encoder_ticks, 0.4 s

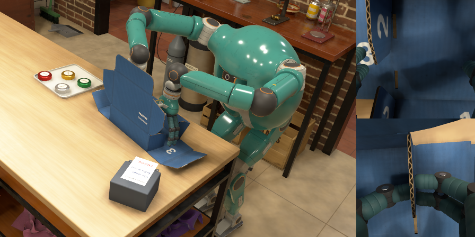R joints 123 57 -86 90 -94 75 -29, 630 -123 830, 28 0 -96, 2 -100 0, 0, tips 0 -10 129, 12 5 129, -12 5 131. L joints 119 49 -74 89 -94 88 -24, 591 74 838, 17 1 -99, 0 -100 -1, 118, tips 0 68 146, 12 -67 147, -12 -67 147. Torso joints 329. Base. Camera 1459 979 1716, -61 -58 -54, -75 64 15
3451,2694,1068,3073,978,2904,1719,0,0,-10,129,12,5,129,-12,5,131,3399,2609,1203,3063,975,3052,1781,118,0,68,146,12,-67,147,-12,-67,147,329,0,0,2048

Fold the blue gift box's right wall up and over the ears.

3447,2688,1066,3066,983,2905,1711,0,0,6,117,12,-8,123,-12,-10,120,3420,2649,1237,3075,1025,3082,1761,89,0,57,146,12,-48,147,-12,-50,147,329,0,0,2048
